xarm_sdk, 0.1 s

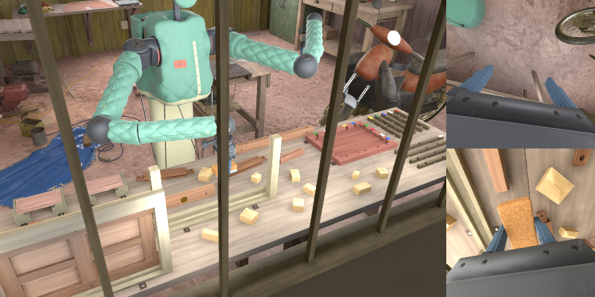R 758 -134 95, -1 0 -100, -100 2 1, 54. L 247 768 283, 0 0 -100, 0 100 0, 110. Base. Camera 1906 -812 1038, -73 43 -54, 51 86 0
right.set_servo_cartesian([757.7, -134.4, 95.0, 179.7, -0.2, -91.3])
right.set_gripper_position(417)
left.set_servo_cartesian([246.9, 768.2, 282.9, -179.9, -0.1, 180.0])
left.set_gripper_position(850)
base.move(0.0, 0.0, 0.0)

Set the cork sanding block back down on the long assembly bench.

right.set_servo_cartesian([775.7, -82.4, 94.5, 180.1, 0.0, -91.0])
right.set_gripper_position(341)
left.set_servo_cartesian([246.9, 768.6, 282.5, -180.0, -0.2, 180.0])
base.move(0.1, 0.0, 0.0)
